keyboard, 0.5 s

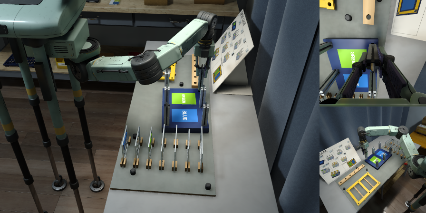R 190 801 1255, -1 100 -1, 100 1 -2, 21. Base. Camera 1767, 0 62 78, 100 0 0

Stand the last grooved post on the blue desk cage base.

> a1 f10 x9
